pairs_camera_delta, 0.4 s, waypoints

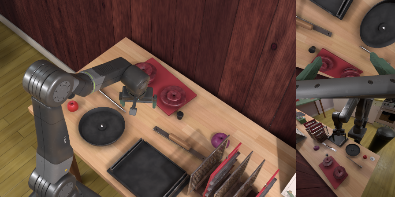R -37 22 1529, 2 38 92, -100 -6 4, 110. Base. Camera 1420, 0 -61 -79

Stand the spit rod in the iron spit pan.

position x=-87 y=-42 z=+98 rotation rx=+13.3 ry=-15.9 rz=-17.6 | base forward=+0 left=+0 turn_left=+0.0
